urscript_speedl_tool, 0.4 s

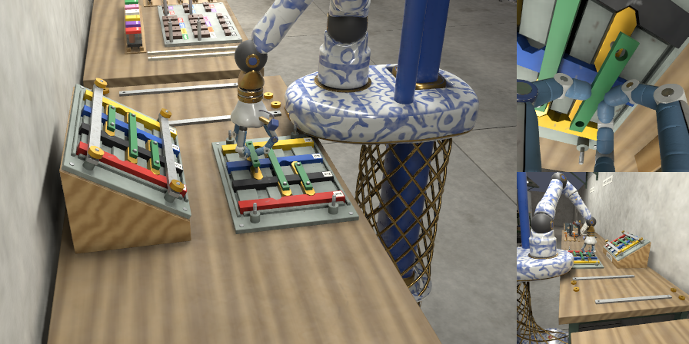R -23 733 1331, -2 100 -3, -99 -3 -12, 9, tips 0 -21 132, 7 6 131, -4 6 132. Base. Camera 784, 0 51 86, 100 0 0

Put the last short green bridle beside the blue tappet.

speedl(in_tool([-0.006, -0.001, 0.021, -0.08, -0.01, -0.05]), a=5)
rq_move(255)
set_thumb([0.000, 0.000, 0.000])
set_index([0.000, 0.000, 0.000])
set_middle([0.000, 0.000, 0.000])
set_base([0.000, 0.000, 0.000])
